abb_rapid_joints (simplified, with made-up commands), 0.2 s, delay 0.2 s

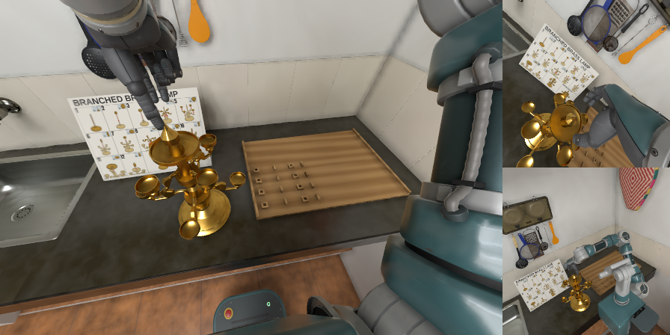R joints 135 18 -87 107 99 -88 83, 408 95 395, 0 0 -100, 99 13 0, 69, tips 14 5 124, 24 89 126, 6 88 126, -10 40 62, -22 40 56. Torso joints 722. Base. Head -10 50. Camera 129 -14 543, 63 -11 -77, -18 -98 0
MoveAbsJ [134.7,18.2,-87.2,106.6,98.7,-88.5,82.7], v10, fine, tool0;
g_MoveTo 68.6;
Set_thumb [13.7,5.0,124.3];
Set_index [24.0,89.0,125.8];
Set_middle [5.8,88.2,125.8];
Set_ring [-9.9,40.4,61.7];
Set_little [-21.6,39.6,55.8];
Set_torso [722.5];
Set_base [0.0,0.0,0.0];
Set_head [-10.1,50.0];

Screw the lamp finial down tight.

MoveAbsJ [131.8,32.8,-73.4,108.2,110.1,-86.9,48.4], v300, fine, tool0;
g_MoveTo 69.4;
Set_thumb [13.7,4.5,124.5];
Set_index [23.9,89.6,125.9];
Set_middle [5.7,88.7,125.8];
Set_ring [-9.9,40.4,64.6];
Set_little [-20.6,38.6,58.8];
Set_base [0.1,0.0,0.0];
